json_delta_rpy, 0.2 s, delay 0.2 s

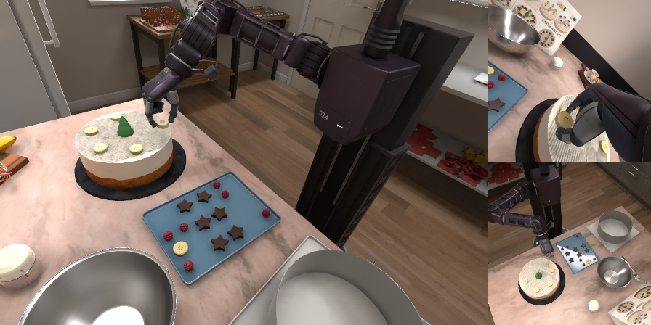R 553 -155 180, 3 1 -100, 100 5 3, 16, tips 13 18 104, 13 58 106, 6 36 59, -8 34 53, -18 34 48. Base. Camera 705 366 527, -47 -59 -66, -83 54 11

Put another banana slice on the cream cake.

{"arm": {"position": {"x": -0.2, "y": -5.7, "z": 0.0}, "grip": 0.16}}
